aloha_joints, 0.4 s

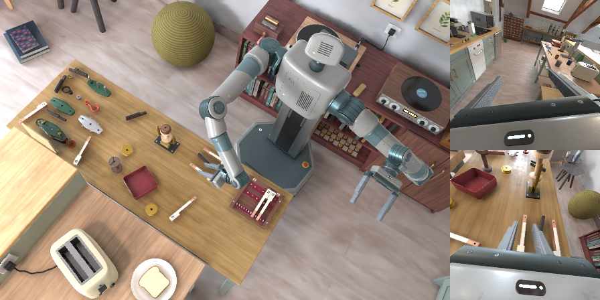R joints 95 1 -124 80 -93 105 162, 629 -144 74, 5 -75 -66, -100 -8 1, 39. L joints -19 70 73 142 70 -83 -123, 450 535 450, 94 12 -32, 23 -91 35, 128. Torso joints 740. Base. Camera 1235 297 1945, -37 -21 -91, -64 76 8
[-0.334, 1.216, 1.265, 2.472, 1.220, -1.440, -2.139, 1.00, 1.662, 0.020, -2.157, 1.393, -1.629, 1.829, 2.820, 0.31, 0.740, 0.000, 0.000, 0.000]

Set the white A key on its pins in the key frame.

[-0.334, 1.216, 1.265, 2.472, 1.220, -1.441, -2.138, 1.00, 1.646, 0.018, -2.164, 1.387, -1.642, 1.817, 2.831, 0.31, 0.740, 0.000, 0.000, 0.000]
